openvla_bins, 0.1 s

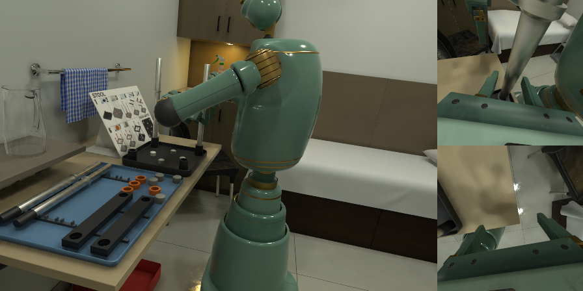R -50 -143 1577, -11 95 29, 19 -27 95, 110. L -79 -107 1336, 52 35 78, 74 28 -61, 49. Base. Camera 1231, 11 -95 -29

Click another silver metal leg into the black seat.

128 128 128 128 128 128 255 125 127 125 128 128 128 114 128 128 128
